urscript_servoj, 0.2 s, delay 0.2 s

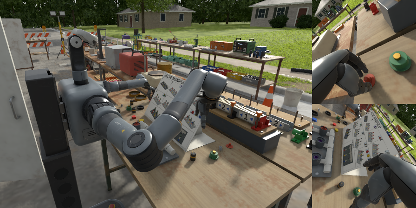R joints -5 90 30 114 118 -80 -27, 462 -364 270, 0 0 -100, 58 81 0, 96, tips 17 -13 122, 29 106 123, 6 107 125, -18 107 121. L joints 45 53 -32 55 52 -54 21, 722 508 31, 0 -1 -100, -96 -27 0, 24, tips 17 -27 124, 25 -67 124, 6 -67 125, -13 -40 66. Torso joints 607. Base. Camera -114 -903 665, 49 78 -39, 85 -53 0
servoj([-0.0834, 1.5694, 0.5199, 1.9938, 2.0620, -1.3974, -0.4741]) # right
rq_move(0) # right
set_thumb([0.017, -0.013, 0.122]) # right
set_index([0.029, 0.106, 0.123]) # right
set_middle([0.006, 0.107, 0.125]) # right
set_ring([-0.018, 0.107, 0.121]) # right
servoj([0.7827, 0.9243, -0.5608, 0.9653, 0.9079, -0.9341, 0.3627]) # left
rq_move(191) # left
set_thumb([0.017, -0.027, 0.124]) # left
set_index([0.025, -0.067, 0.124]) # left
set_middle([0.006, -0.067, 0.125]) # left
set_ring([-0.013, -0.040, 0.066]) # left
set_torso([0.607])
set_base([0.000, 0.000, 0.0000])

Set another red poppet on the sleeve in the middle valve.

set_index([0.029, 0.106, 0.124]) # right
servoj([0.7803, 0.9129, -0.5651, 0.9481, 0.9022, -0.9165, 0.3598]) # left
rq_move(190) # left
set_thumb([0.016, -0.026, 0.124]) # left
set_ring([-0.013, -0.040, 0.067]) # left
set_base([0.000, 0.000, 0.0002])
